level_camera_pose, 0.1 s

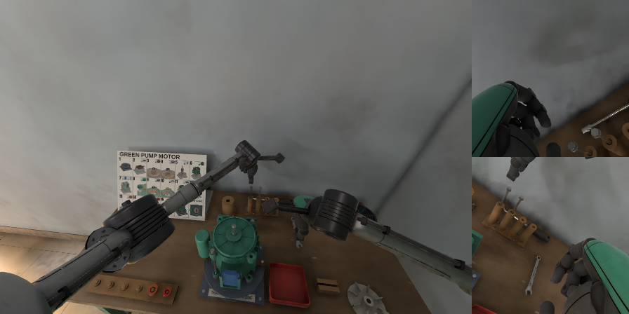R 166 430 284, 1 100 0, 19 0 98, 12, tips 17 28 106, 17 66 108, 6 43 74, -10 40 66, -21 39 60. L 64 486 547, 1 100 0, -11 0 -99, 10, tips 17 -29 106, 18 -64 108, 6 -43 75, -10 -40 66, -22 -38 60. Base. Camera 692, 0 57 82, 100 0 0
R542607321501600500519500598012t500500500i500500500m500500500r500500500l500500500 L516621387501600500489500401010t500500500i500500500m500500500r500500500l500500500 B500500500

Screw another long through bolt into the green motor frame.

R541607321501600500519500598012t499500500 L516622387501600501489501401010r500500501
